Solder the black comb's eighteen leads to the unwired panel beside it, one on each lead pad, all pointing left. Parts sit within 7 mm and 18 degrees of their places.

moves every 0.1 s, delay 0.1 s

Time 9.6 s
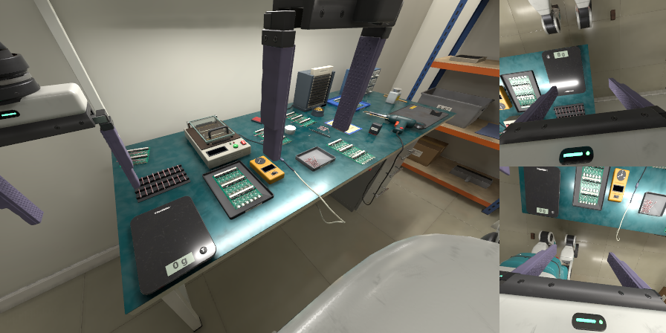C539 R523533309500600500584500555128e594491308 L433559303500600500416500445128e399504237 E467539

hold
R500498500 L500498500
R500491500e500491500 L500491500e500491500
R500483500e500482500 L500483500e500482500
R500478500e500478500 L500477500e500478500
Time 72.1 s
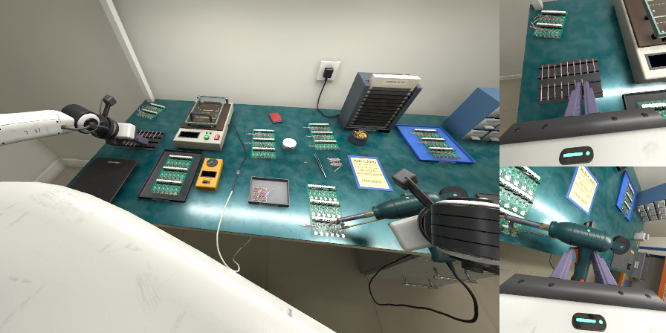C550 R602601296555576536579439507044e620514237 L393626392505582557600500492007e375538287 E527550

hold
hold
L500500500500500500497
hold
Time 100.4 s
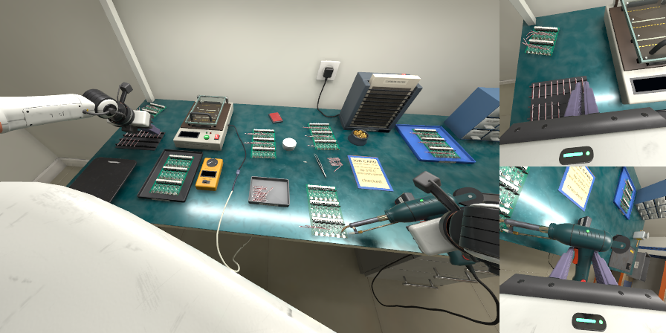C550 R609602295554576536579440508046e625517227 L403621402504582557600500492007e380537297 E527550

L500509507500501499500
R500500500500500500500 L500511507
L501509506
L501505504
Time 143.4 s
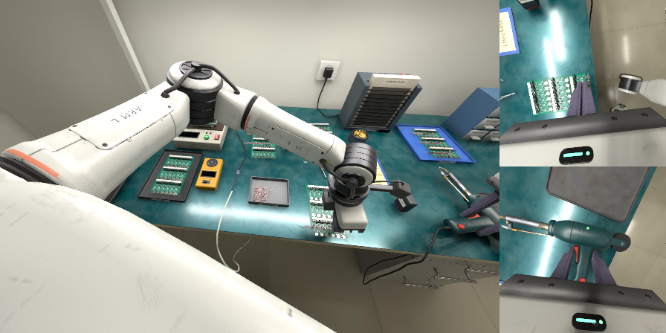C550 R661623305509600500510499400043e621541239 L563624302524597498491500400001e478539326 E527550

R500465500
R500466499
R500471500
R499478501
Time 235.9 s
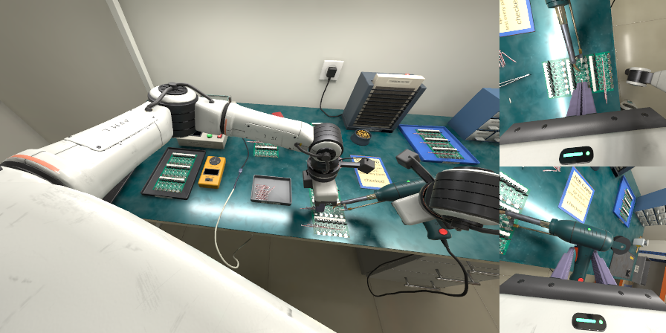C550 R608602307554576535580440507043e621518236 L555626318524597497489500401001e465549330 E527550

hold
hold
hold
hold
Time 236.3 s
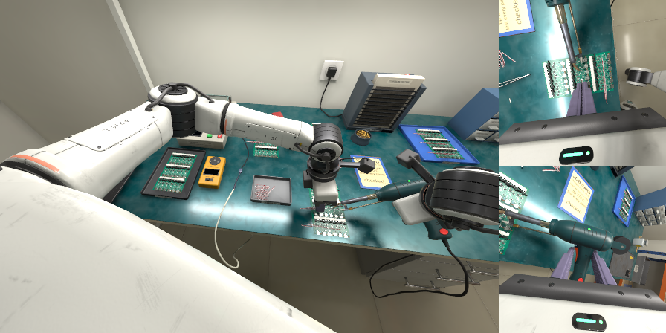C550 R609601307554576535580440507043e621518236 L555626318524597497489500401001e465549330 E527550

hold
hold
hold
R500500500500500500508 L500501500501500500510
L500501500501500500507
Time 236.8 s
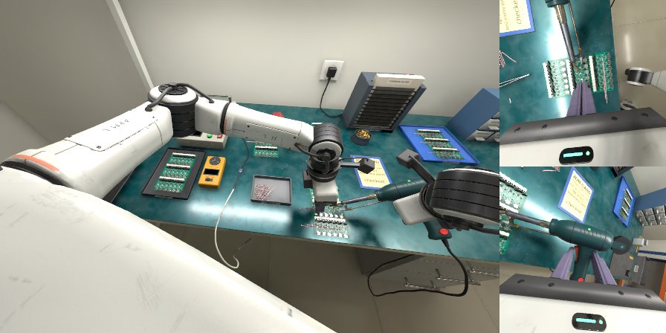C550 R609601307554576535580440507043e621518236 L555626318524597497489500401001e465549330 E527550

hold
hold
R500499500500500500508
hold
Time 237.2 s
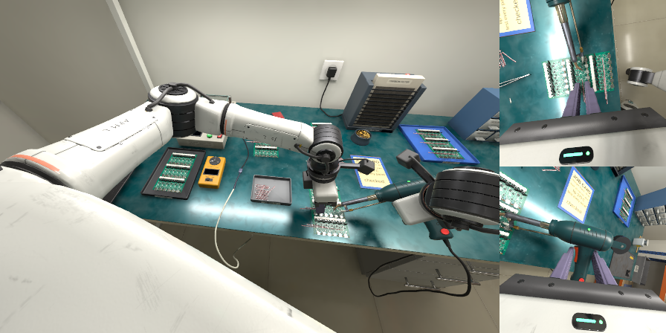C550 R609602307554576535580440507044e621518236 L555626318524597498489501401011e465549330 E527550

R500499500500500500508 L500497500
L497489500
R499498500501500500508 L491480502500499500500e490485505
L480474505499497500500
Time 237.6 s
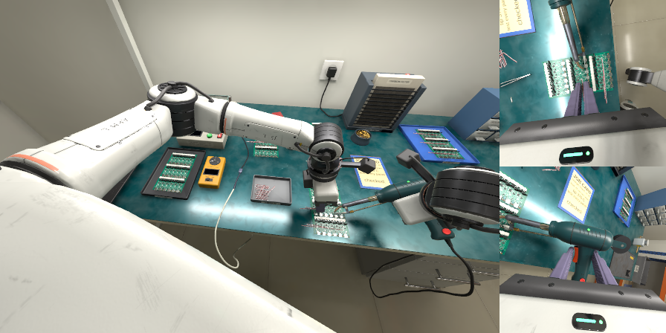C550 R609602307554576535580440507045e621518236 L555624318524597498489501401007e465548330 E527550

R500499500 L468473510499495499500
L454481517500491498500
L443490522500487497500
L440495525500486497500
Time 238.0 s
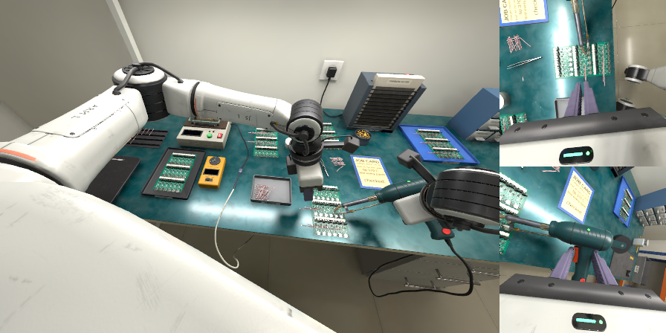C550 R609602307554576536580440507046e621518236 L541614322526597500498501400007e449542333 E527550

L441498526500485497500
L443500526500485497500
L444501525500485497500
L446501524501485497500e447494475
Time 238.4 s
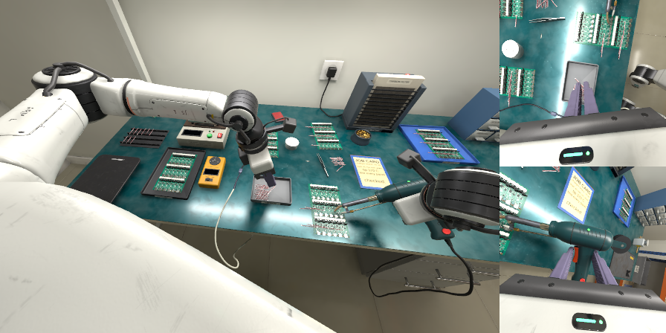C550 R609602307554576536580440507046e621518236 L515612333531595507520500402007e419541328 E527550

L447500524501485498500
L448499524501485498500
L448500523501485497500
L449500523502485497500
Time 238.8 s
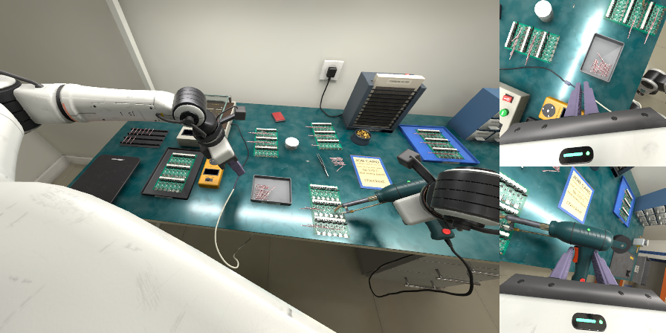C550 R609602307554576536580440507046e621518236 L491612344533593516542500409007e396539316 E527550

L450500523502485498500
L450500523502485498500
L449500523502484498500
L449499523502484498500
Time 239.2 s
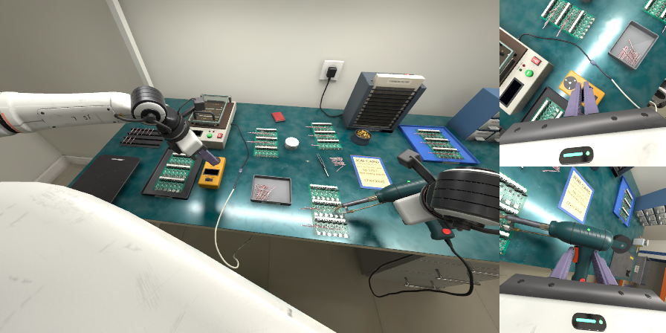C550 R609602307554576536580440507046e621518236 L469612354532591526562500421007e382537301 E527550

L448499524503485498500
L448500524503485498500
L447500523503485498500
L447500523503485498500e491498480
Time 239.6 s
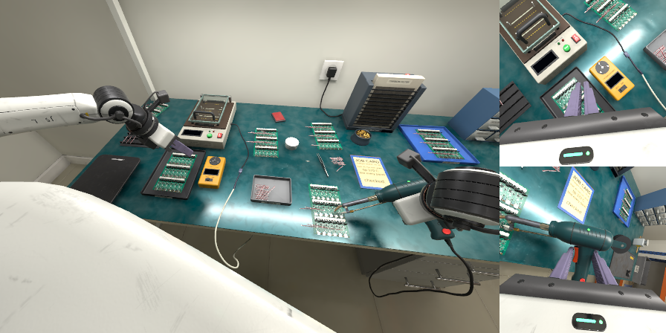C550 R609602307554576536580440507046e621518236 L446612364528589536579500438007e375534288 E527550

L446499524503485499500e492500483
L444499525503484499500
L442499526504484499500
L440500525504485499500
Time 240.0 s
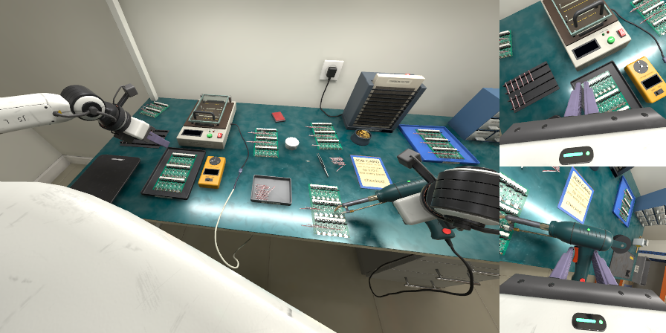C550 R609601307554576536580440507046e621518236 L421612375521586546591500458007e372533281 E527550

L439500526504485499500
L438502526503485500500
L441505525503487500500e501505508
L450510521503490500500
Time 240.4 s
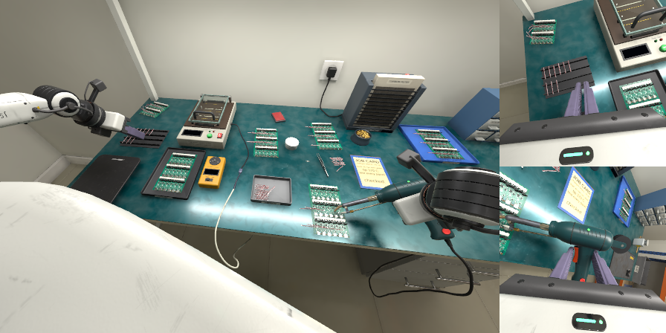C550 R609602307554576536580440507046e621518236 L394612386511584554598500480007e372532280 E527550

L463515515502493500500
L481519508
L494517503
L500510500
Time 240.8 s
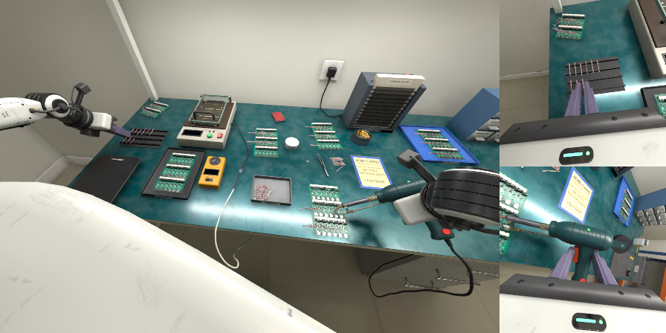C550 R609602307554576536580440507046e621518236 L378618393506582557600499491007e374534285 E527550

hold
hold
hold
hold
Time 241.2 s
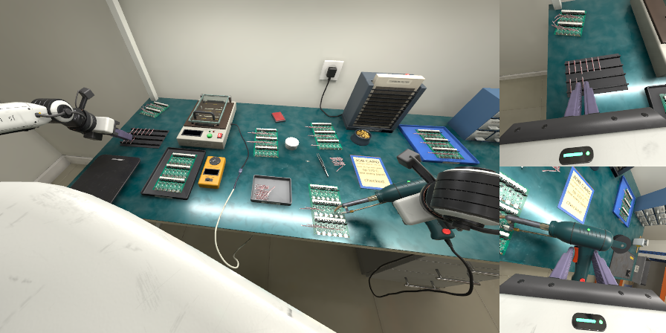C550 R609602307554576536580440507046e621518236 L378621393505582557600500491007e374535286 E527550

R499499500500500500504 L501504503
L501509506500500501500
R500499500 L501511508
L501510507
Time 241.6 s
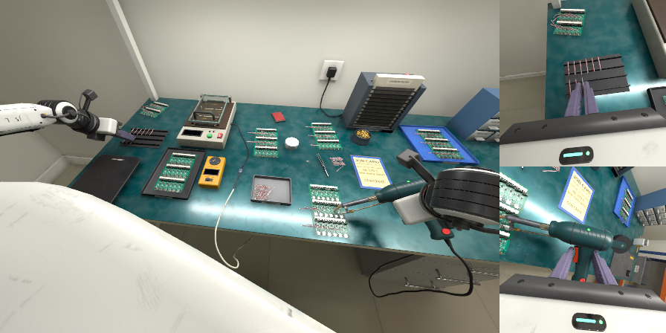C550 R608602307554576535580440507043e621518236 L378623395505582557600501491007e375535288 E527550

R500499500500500499504
hold
R500499499500500500500 L499500500
hold
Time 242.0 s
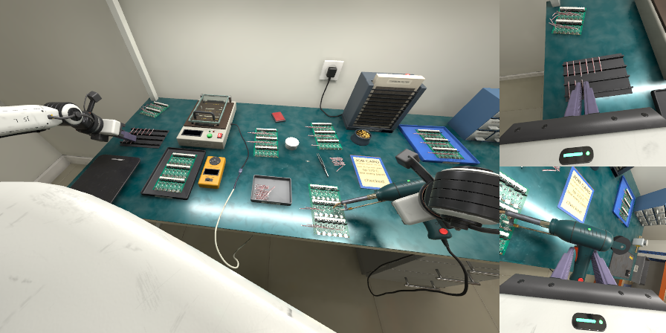C550 R609602307555576535579440507043e621518237 L379625396505582557600501491007e376536290 E527550

L500500500500500500497
hold
hold
hold
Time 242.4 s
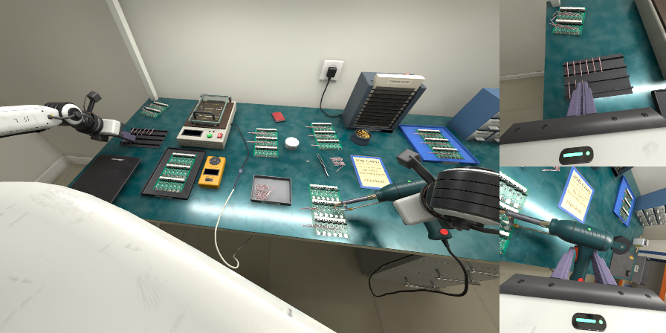C550 R609602307554576535580440507043e621518236 L378625396505582557600501491001e376536290 E527550

L500498498
L500494496500500500497
L499492495
L499492494
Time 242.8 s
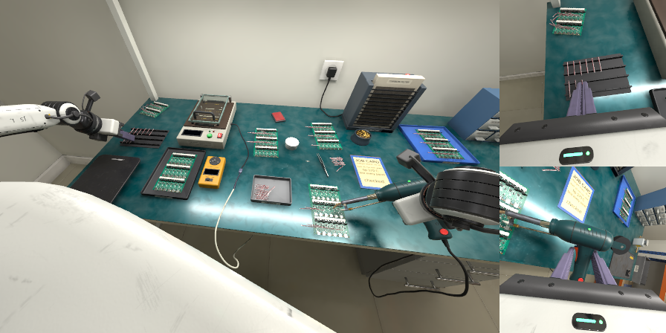C550 R609602307554576535580440507043e621518236 L378624395505582557600501491001e376536289 E527550

L499494495500500500504
hold
hold
hold
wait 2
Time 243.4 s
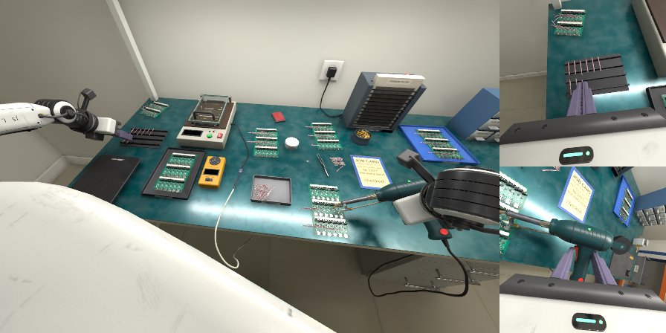C550 R609602307554576535580440507043e621518236 L378622393505582557600501491001e374535287 E527550

L501490500500501500500
L504481498
L518479492499505500500
L535482485498509500500
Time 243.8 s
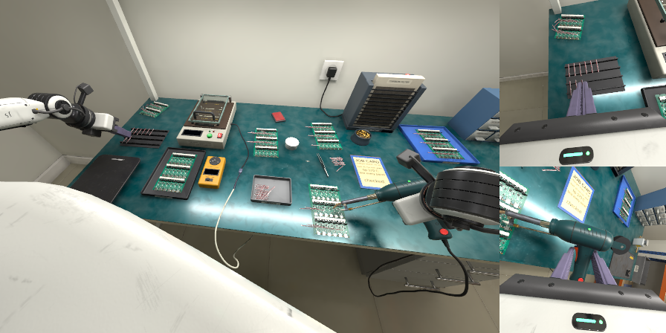C550 R609602307554576535580440507043e621518236 L380616393506582557599501489001e374534285 E527550

L549488479497512500500e495499488
L558494475496514500500e497501492
L561498474496515501500e499500497
L561501474496515501500e501500502
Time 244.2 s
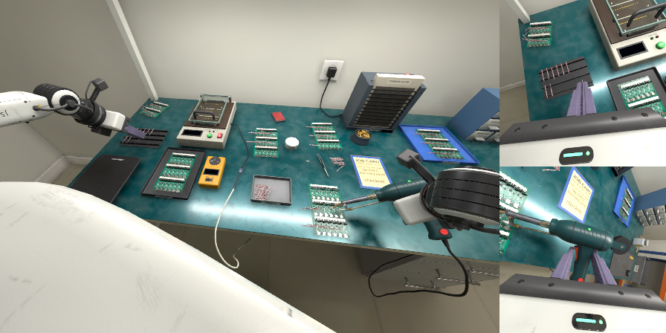C550 R609601307554576535580440507043e621518236 L402612383515585551596501470001e372533280 E527550

L559502474496515500500
L557501475496516501500
L555501475497516501500
L555501476497515501500
